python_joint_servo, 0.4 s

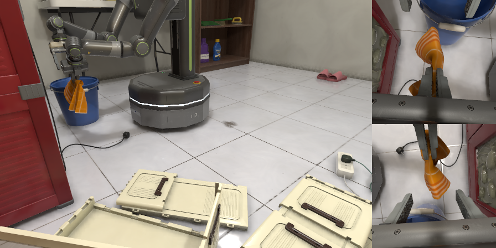R joints 32 -3 82 16 -110 -75, 558 -103 400, 0 27 -96, 100 0 0, 76. L joints 30 -9 68 28 -90 -77, 555 -12 345, 0 -58 -82, -100 0 0, 6. Torso joints 291. Camera 820 1244 634, -55 -72 -42, -79 61 -1
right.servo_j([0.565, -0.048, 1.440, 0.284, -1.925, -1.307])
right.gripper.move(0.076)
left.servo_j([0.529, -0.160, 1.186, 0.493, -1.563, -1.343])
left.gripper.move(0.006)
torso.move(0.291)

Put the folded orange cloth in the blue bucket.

right.servo_j([0.545, -0.112, 1.340, 0.273, -1.795, -1.326])
left.servo_j([0.528, -0.161, 1.187, 0.493, -1.562, -1.342])
left.gripper.move(0.005)
